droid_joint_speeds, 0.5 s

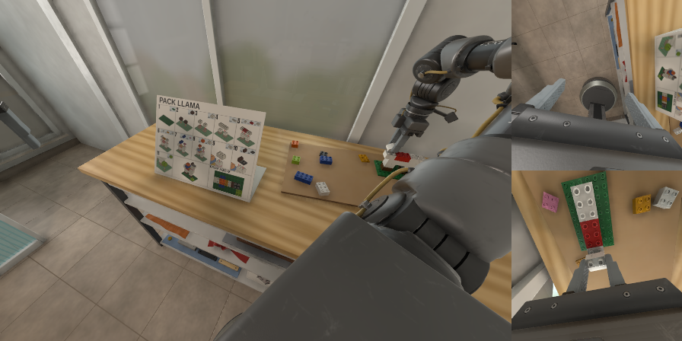R joints 17 122 -48 81 -67 35 36, 198 -780 124, 0 0 -100, -57 82 0, 31. L joints 135 -5 -147 51 -82 70 126, 609 169 302, 0 0 -100, 0 -100 0, 110. Torso joints 607. Base. Head -39 43. Camera 115 -53 488, 57 -46 -68, -63 -78 0

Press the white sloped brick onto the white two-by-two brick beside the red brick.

[0.04, -0.02, -0.04, -0.01, 0.00, -0.01, 0.05, 1.00, 0.00, 0.00, -0.01, 0.00, 0.00, 0.01, 0.00, 0.00, 0.000, 0.000, 0.000, 0.000, 0.00, 0.00]
